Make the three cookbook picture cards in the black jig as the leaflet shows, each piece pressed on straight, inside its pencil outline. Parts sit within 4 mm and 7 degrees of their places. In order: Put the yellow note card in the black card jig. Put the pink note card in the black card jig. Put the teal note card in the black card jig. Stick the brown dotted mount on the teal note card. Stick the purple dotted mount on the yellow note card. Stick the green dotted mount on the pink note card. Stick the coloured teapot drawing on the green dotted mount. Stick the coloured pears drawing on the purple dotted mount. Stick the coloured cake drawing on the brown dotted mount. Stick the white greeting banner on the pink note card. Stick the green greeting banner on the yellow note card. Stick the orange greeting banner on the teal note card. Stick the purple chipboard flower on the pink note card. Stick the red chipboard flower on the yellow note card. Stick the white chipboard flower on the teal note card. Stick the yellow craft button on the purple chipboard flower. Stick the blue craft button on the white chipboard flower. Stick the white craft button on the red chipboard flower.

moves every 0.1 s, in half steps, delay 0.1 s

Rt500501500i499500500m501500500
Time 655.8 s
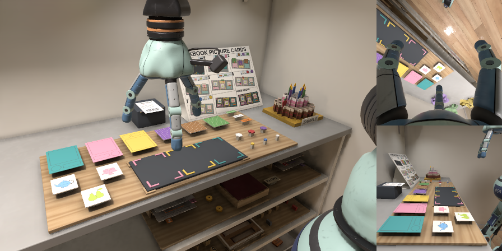C526 R490552359500600500429500430142t500418647i571541647m429541647e559442335

R497506511500508500500t500512500i490494500m510494500
R490514527500518500500
R485522541500528500500t500510499i491495499m509495499
R481526551500534500500t500506499i497498499m503498499
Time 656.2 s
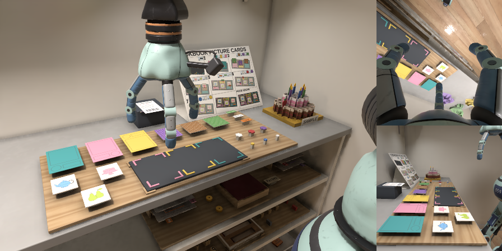C526 R488554362500600500423500436125t500429647i561535647m439535647e557443336

R481528555500538500500t500505500i496498500m504498500
R481528555500538500500t500498501i496498501m504498501
R481530555503536501500t500505502i484491501m516491501
R481530555503536501500t500502500i498499500m502499500
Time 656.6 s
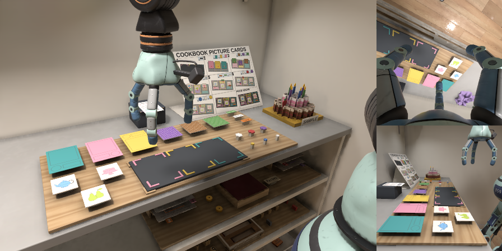C526 R484560374500600499408500461115t500433647i556532647m444532647e548446342

R481528555500538500500t500506500i494497500m506497500
R481528555500536500500t500499499i506504499m494504499
R480528553503536501500t500499499
R482528552503536501500
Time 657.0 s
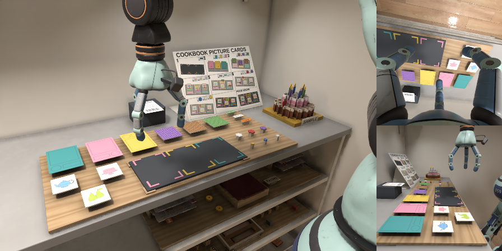C526 R480566386500600499401500487106t500437647i552530647m448530647e540451349

R482528552501536502500
R481528555500538500500i501500500m499500500
R481528555500538500500
R481528555503536501500
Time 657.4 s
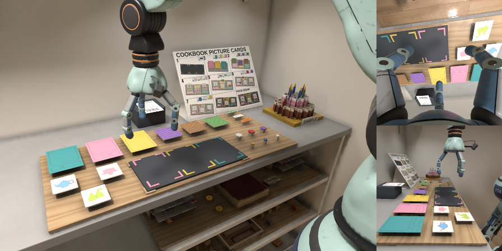C526 R475573400500600499402500520111t500436646i555532647m445532647e531459359

R482528552503536501500
R481530555500536500500
R481530555500536500500
R483528554503536501500
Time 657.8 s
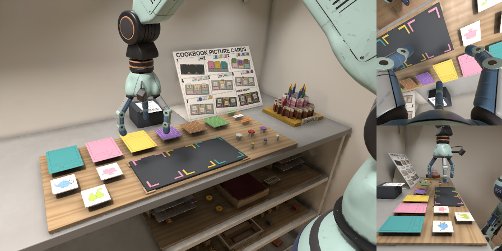C526 R470580412501600499411501545111t500436646i555532647m445532647e525467367

R481528555503538501500
R480528556501538502500
R481528555501536502500
R481528555501536502500
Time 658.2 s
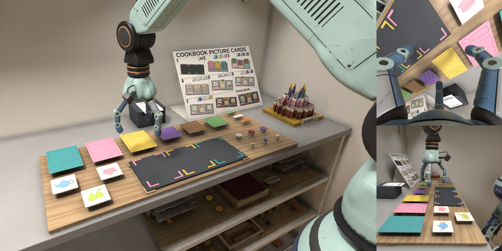C526 R466586424500600500427500569111t500436646i555532647m445532647e521477374

R482530552500536500500
R482534552502538499500
R483536547503530501500
R486540539501518502500
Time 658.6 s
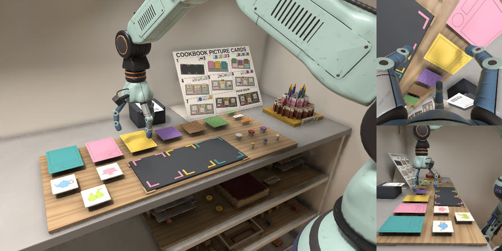C526 R463592433501600500446501584111t500436646i555532647m445532647e517486380

R490538527501508502500
R495532512
R499520503
R501512497
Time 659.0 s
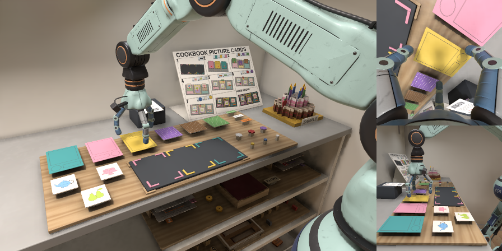C526 R461600438500600500451500587111t500436646i555532647m445532647e515495384

R500506500
hold
hold
hold
R497510499
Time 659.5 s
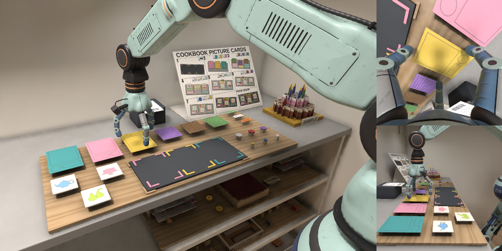C526 R461600438500600500451500587111t500436646i555532647m445532647e515496384

R497520499
R497524499
R499522498
R500514500
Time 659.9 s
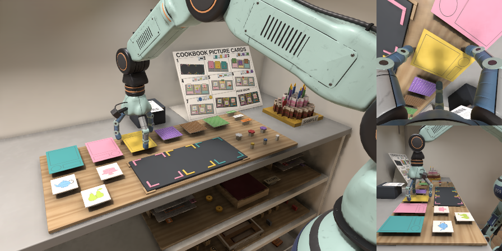C526 R460604438500600500451500587111t500436646i555532647m445532647e514498385

hold
hold
hold
Rt500506500i496498500m504498500
hold
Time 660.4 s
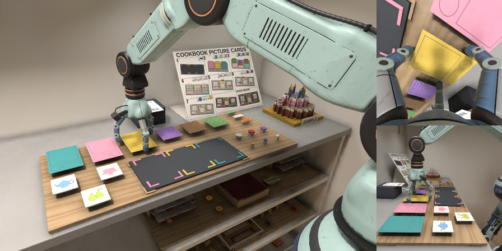C526 R460606438500600500450500587111t500437646i555532647m445532647e514499385

Ri496498500m504498500
Ri496497500m504497500
Ri496497500m504497500
Rt500502500i496497500m504497500
Rt500503500i499500500m501500500
Rt500504500i500501500m500501500
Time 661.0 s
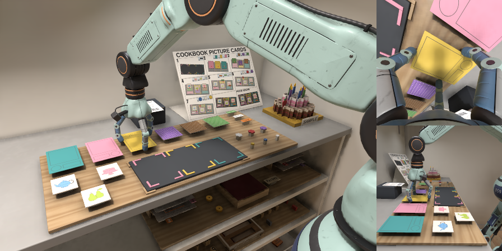C526 R460605438500600500450500587097t500443646i549528647m451528647e514499385

Rt500502500i494497500m506497500
Rt500504500i491495500m510494500
hold
Rt500506500i491495500m508496500
Rt500506500i491496500m509496500
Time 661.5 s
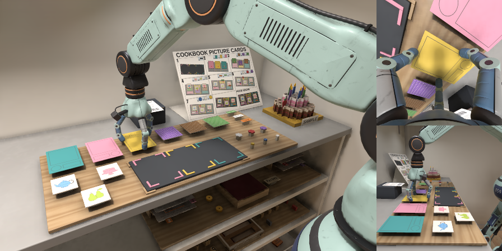C526 R460605438500600500451500587089t500446646i545526646m455525647e514499385

Rt500506500i490495499m510495499
Rt500505500i489494499m511495499
Rt500505500i488494499m512494499
R501504497t500505500i486493499m514494499
Rt500506499i485493498m515493498
Ri485492498
hold
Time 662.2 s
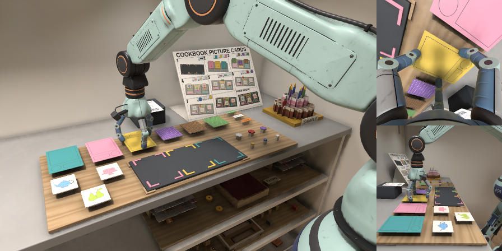C526 R460605438500600500451500587085t500451646i545525646m455525646e514499385

hold
R502500499
R502492499
R503476498
R510460494
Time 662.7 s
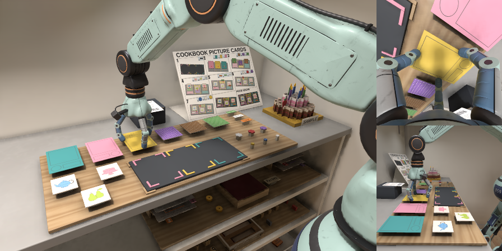C526 R460604438500600500451500587085t500450646i545524646m455524646e514498385

R536458479
R564464462
R584478453
R591490449
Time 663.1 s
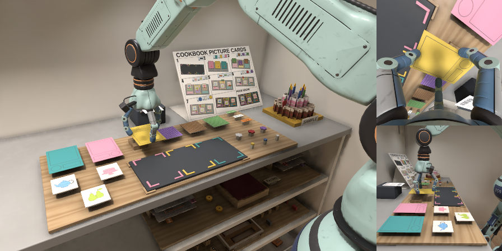C526 R473596431499600501450499587085t500450646i545524646m455524646e522481380

R591498449
R590500447
R591502446
R589504450
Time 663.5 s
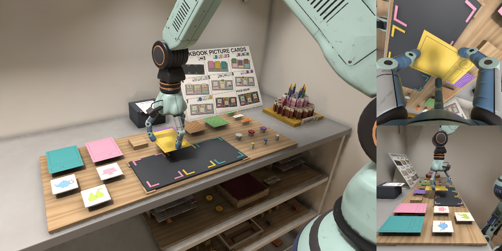C526 R493595420499600501451499587085t500450646i545524646m455524646e531469374

R572514460
R550524471
R524528486
R509524495
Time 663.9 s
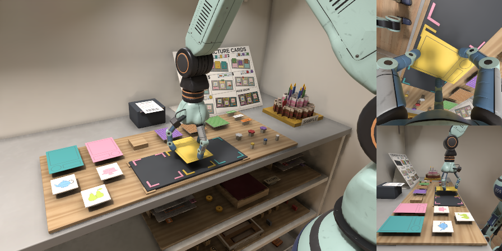C526 R504600414499600500450499587085t500450646i545524646m455524646e535466374

R502516499
R498508501
R498504501
R500502500
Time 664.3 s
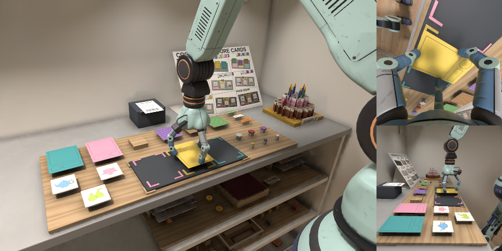C526 R505602414500600500451500587085t500450646i545524646m455524646e534467375

hold
hold
R498510501500502500500
R498518504
R498520504
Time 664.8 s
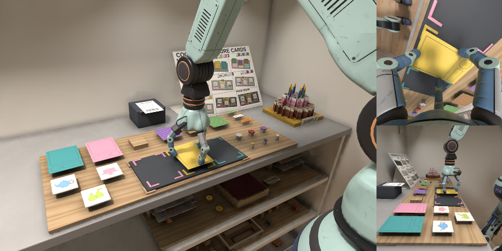C526 R504604414500600500451500587085t500450646i545524646m455524646e533469376

R498518501
R499514498
R500508500
hold
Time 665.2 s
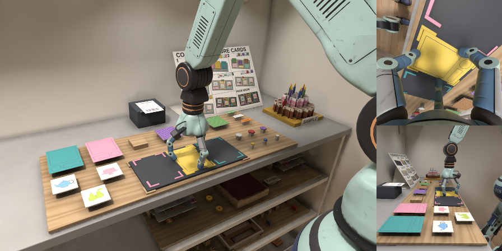C526 R504607414500600500451500587085t500450646i545523646m455524646e532471377

hold
R500500500t500506500i486495499m513495499
Rt500500501i494499500m506499500
Rt500493500i503504500m497504500
Rt500491500i506506500m494506500
R500500500t500491500i507507500m493507500
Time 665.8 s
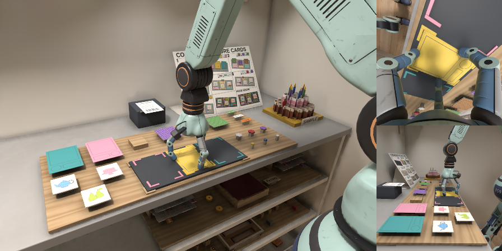C526 R504607414500600500451500587093t500444647i547526647m453526647e532471377

Rt500496500i506505500m496504500
R500496500t500499500i503503500m499501500
R500478500i499500500
R496458500i499499500
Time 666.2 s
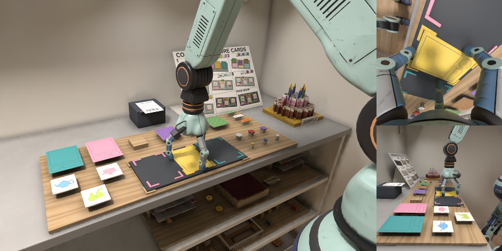C526 R504605414500600500451500587103t500441647i552531647m449530647e533469376

R474444504
R450440509
R422456513
R405478516
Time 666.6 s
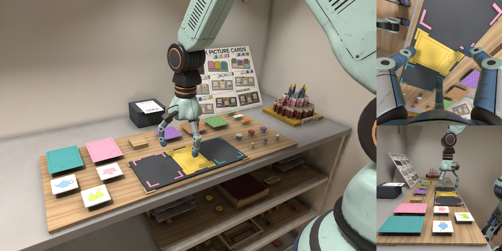C526 R496594415500600500451499587103t500441647i552530647m449530647e534466372

R399496518
R396500517
R396502517
R396500517
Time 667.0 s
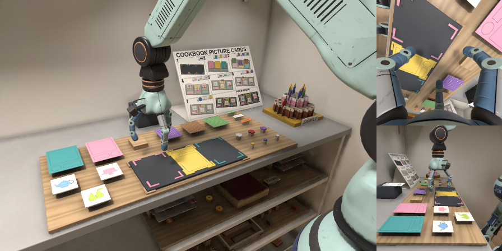C526 R474593419500600500451500587103t500441647i552530647m449530647e524473373

R397500519
R395502518
R396504517
R403506517
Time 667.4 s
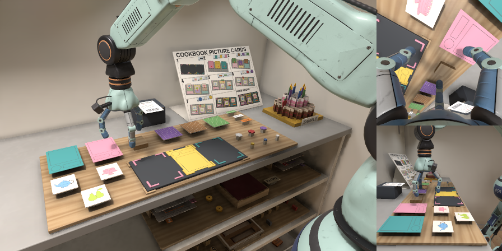C526 R451593422501600500451501587103t500441647i552530647m449530647e513486375

R420516514
R442526511
R468526505
R489522502
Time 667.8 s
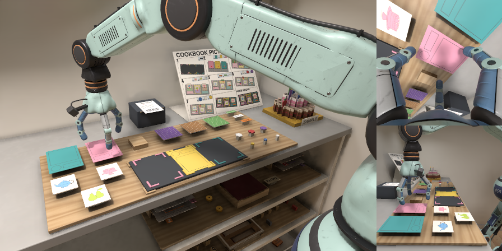C526 R436597424501600500451501587103t500441647i552530647m449530647e503507377

R498516501
R501510502
hold
hold
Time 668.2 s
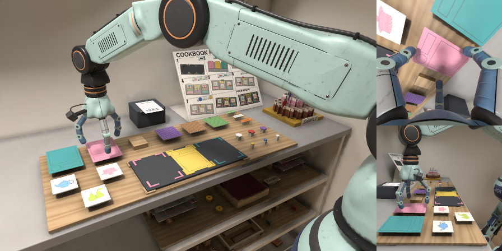C526 R435600424500600500451500587103t500441647i552530647m449530647e502508377

hold
R501512497t500496500i503502500m496502500
R501526495500498500500
R500528496
R499522498
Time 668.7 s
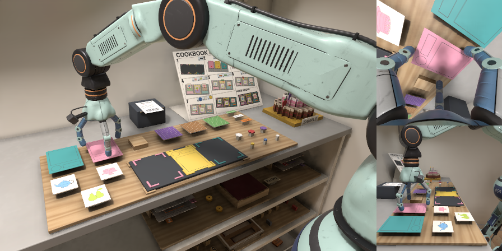C526 R436603424500600500451500587109t500437647i554531647m446532647e502510377

R500514500
hold
hold
hold
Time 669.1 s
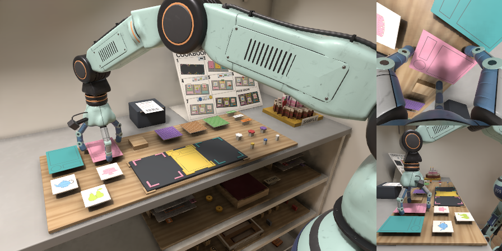C526 R436606424500600500450500587110t500437647i554532647m445532647e502511377

Rt500508500i496497500m504497500
hold
Rt500505500i496497500m504497500
Ri496498500m505498500
Ri495498500m505498500
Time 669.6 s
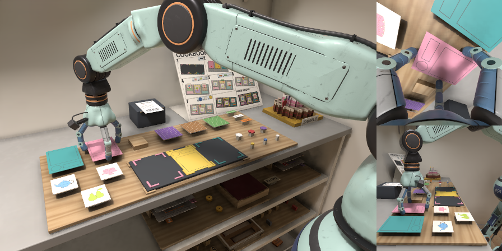C526 R436606424500600500450500587098t500444647i550528647m450529646e502510377

Ri499500500m501500500
Rt500502500
Rt500503500
Rt500503500
Rt500499500i498499500m502499500
Rt500503500i492496500m508496500
Rt500504500i491495500m509495500
Rt500505500
Rt500505500i492496500m508496500
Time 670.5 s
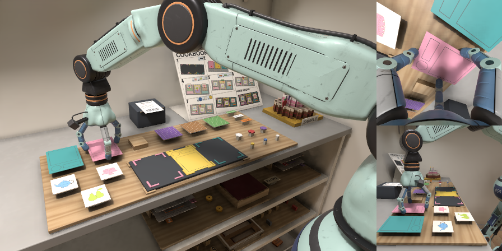C526 R435605424500600500450500587090t500447647i546526646m454526646e502510377

Rt500506500i492496500m508496500
Rt500506500i491495500m509495500
Rt500506499i490495499m510495499
Rt500506499i489494499m512494499
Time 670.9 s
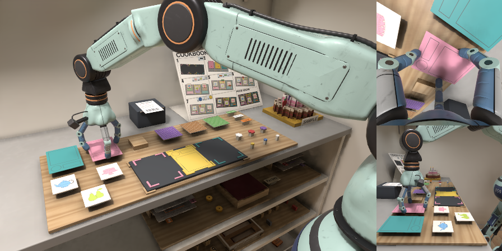C526 R435605424500600500450500587085t500452647i545525647m454525647e502510377

Ri487494499m513494499
Rt500506500i486493499m514493499
Ri485493498m515493498
hold
Rt500506499
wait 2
R502500499
R502494499
R502476499
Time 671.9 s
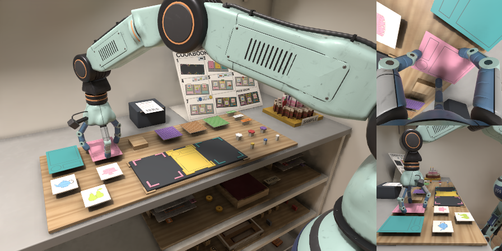C526 R436605424500600500450500587084t500453646i545524646m455525646e502510377

R509460495
R536456479
R567464463
R583478456
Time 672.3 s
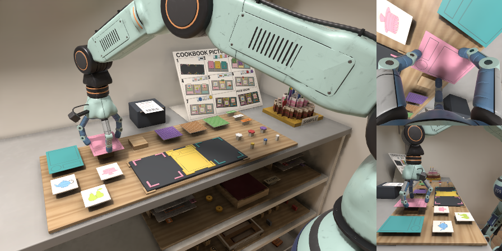C526 R441597421500600500450499587084t500453646i545524646m455524646e507494374

R592490451
R592498451
R593500450499502498500
R592502451
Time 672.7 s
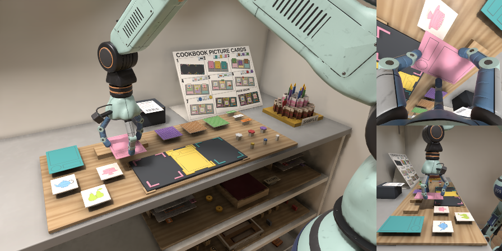C526 R458595412499600501450499587084t500453646i545524646m455524646e515480371

R590504452
R570514461
R550524471
R526528485
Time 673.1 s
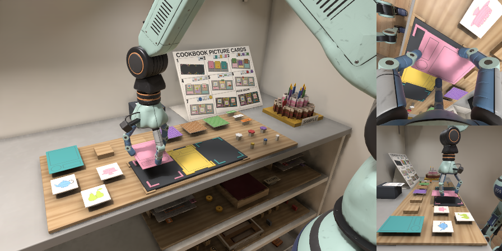C526 R478597402499600501451499587084t500453646i545524646m455524646e523469367

R509524495
R500516500
R500510500
hold
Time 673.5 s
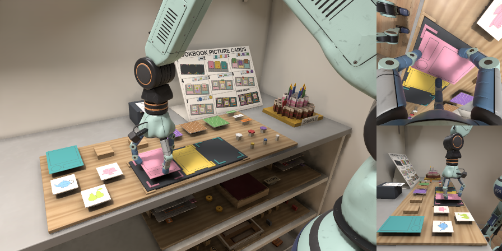C526 R480602400500600500451500587084t500453646i545524646m455524646e522470368

hold
hold
R500510500500498500500
R501518497
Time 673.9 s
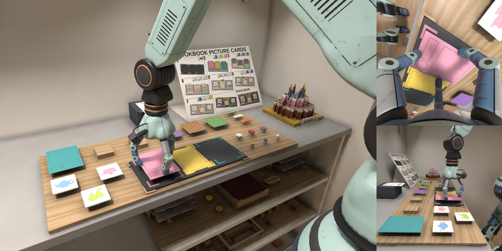C526 R480602400500600500451500587084t500453646i545524646m455524646e522471368

R501520497
R501518497
R502514499
R500508500
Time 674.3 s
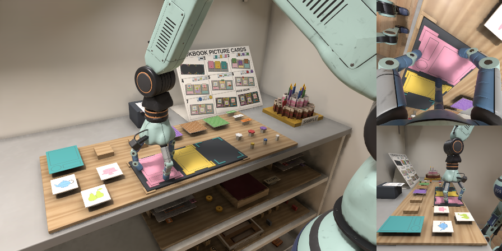C526 R480607400500600500451500587084t500453646i545524646m455524646e520473369

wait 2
R500502500t500505500i487495499m513494499
R500500500t500499500i495499500m506499500
Rt500491500i503504500m497504500
Rt500489500i506506500m494506500
Rt500491500i507507500m493506500
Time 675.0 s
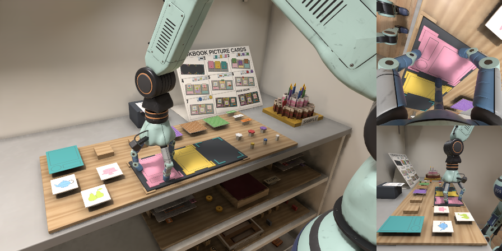C526 R480607400500600500450500587086t500450646i545524646m454524646e520473369

Ri506505500m496503500
R500496500
R500480500i501500500
R496460500i499499500
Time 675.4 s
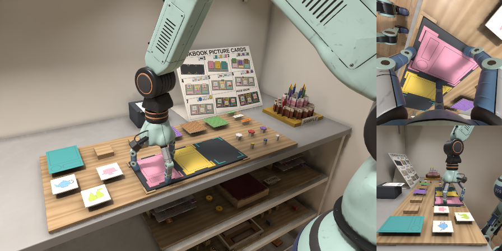C526 R480607400500600500451500587103t500441647i552531647m449530647e520473369

R477444504
R452438510
R425456514i499499500
R408478517
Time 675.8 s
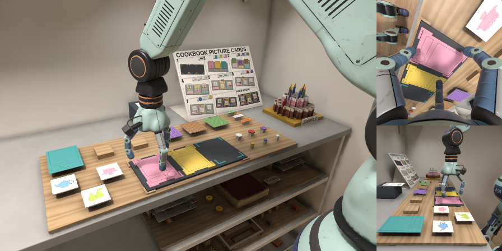C526 R473594401500600500450500587102t500441646i552530646m449530647e521470365

R398494520
R398500520
R397502519
R400502519
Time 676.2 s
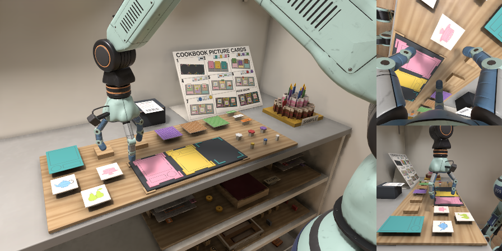C526 R454593404501600500450500587102t500441646i551530646m449530647e513478367

R400504519
R403506520
R420516514
R443524510
